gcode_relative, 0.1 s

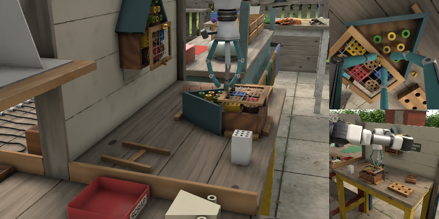R 436 -312 978, -1 0 -100, -15 -99 0, 32, tips 0 -23 200, 19 11 199, -19 11 200. Base. Camera 738 820 1310, -9 -94 -34, -99 10 -2

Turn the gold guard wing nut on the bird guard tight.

G91 G1 X-2.2 Y0.4 Z0.6 A0.0 B-0.1 C-12.6 S31.3
